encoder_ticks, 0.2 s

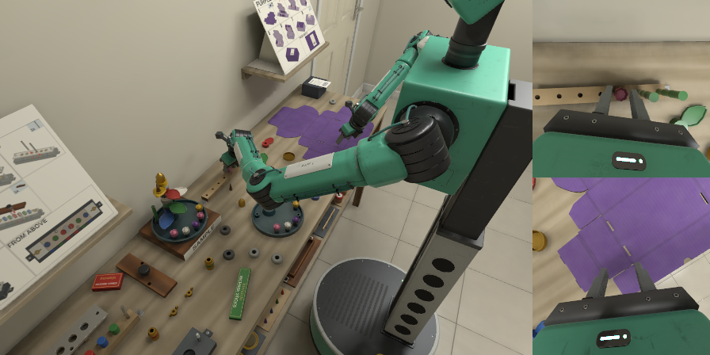R joints 54 71 -106 130 18 -69 -71, 384 -356 80, 38 -18 -91, -43 -90 0, 50. L joints 55 11 -75 59 40 -59 -140, 747 34 48, 41 -9 -91, -21 -98 0, 33. Torso joints 783. Base. Camera 72 889 975, 37 -64 -67, -87 -50 0
2663,2850,846,3527,2252,1259,1237,50,2676,2171,1199,2719,2508,1375,460,33,783,0,0,2048

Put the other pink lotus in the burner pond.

2663,2850,846,3527,2252,1259,1237,50,2673,2169,1198,2715,2503,1383,462,30,783,0,0,2048
